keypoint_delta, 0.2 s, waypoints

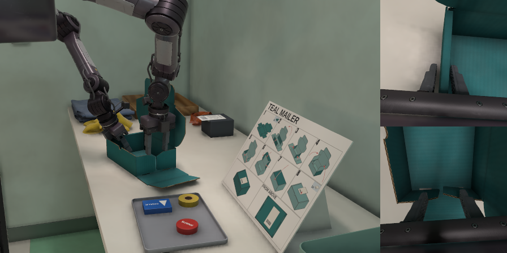R -107 453 1315, -6 99 9, 79 -1 62, 56. L -236 514 1492, 41 87 27, 56 -1 -83, 24. Base. Camera 535, 0 27 96, 100 -1 0

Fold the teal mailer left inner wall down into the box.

R502503498495499495502501500 L496502499499501501500500501 B500500500
